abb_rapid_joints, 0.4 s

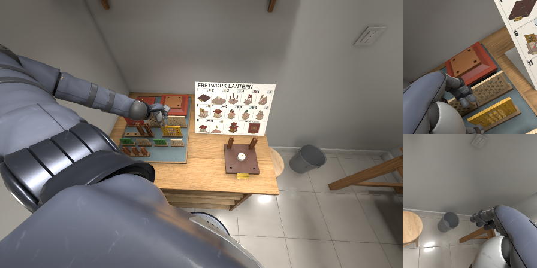R joints -19 132 27 111 102 -50 46, 529 -289 531, 0 0 -100, 100 0 0, 96, tips 15 -12 123, 21 106 124, 4 106 125, -13 107 122, -28 104 102. L joints -14 98 -34 119 12 -39 118, 388 467 179, 9 -12 -99, -82 -57 0, 36, tips 15 -21 125, 23 -72 125, 6 -72 125, -10 -40 66, -21 -39 59. Torso joints 897. Base. Head 35 56. Camera 108 41 766, 46 32 -83, 58 -82 0
T_ROB_R: MoveAbsJ [-19.4,132.1,27.3,110.7,101.5,-49.6,46.2], vmax, fine, tool0;
T_ROB_R: g_MoveTo 96.0;
T_ROB_R: Set_thumb [14.9,-12.1,123.1];
T_ROB_R: Set_index [21.1,105.7,124.2];
T_ROB_R: Set_middle [4.0,106.3,125.3];
T_ROB_R: Set_ring [-12.5,106.7,121.6];
T_ROB_R: Set_little [-28.1,104.4,102.2];
T_ROB_L: MoveAbsJ [-14.2,97.6,-34.0,118.9,11.5,-38.9,118.4], vmax, fine, tool0;
T_ROB_L: g_MoveTo 36.1;
T_ROB_L: Set_thumb [14.7,-20.9,124.5];
T_ROB_L: Set_index [23.3,-72.1,125.1];
T_ROB_L: Set_middle [6.1,-72.0,125.3];
T_ROB_L: Set_ring [-9.7,-40.2,66.1];
T_ROB_L: Set_little [-21.0,-38.8,59.5];
Set_torso [896.5];
Set_base [0.0,0.0,0.0];
Set_head [35.1,56.0];

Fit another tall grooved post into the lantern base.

T_ROB_R: MoveAbsJ [-19.4,132.2,27.3,110.7,101.6,-49.6,46.2], vmax, fine, tool0;
T_ROB_R: Set_thumb [14.9,-12.0,123.1];
T_ROB_L: MoveAbsJ [1.6,105.7,-61.4,109.1,-16.1,-19.6,147.6], vmax, fine, tool0;
T_ROB_L: g_MoveTo 35.8;
T_ROB_L: Set_thumb [14.8,-20.9,124.5];
T_ROB_L: Set_index [23.3,-72.2,125.0];
T_ROB_L: Set_middle [6.1,-72.1,125.3];
T_ROB_L: Set_ring [-9.8,-40.2,66.2];
T_ROB_L: Set_little [-20.8,-38.8,59.5];
Set_head [35.0,56.0];
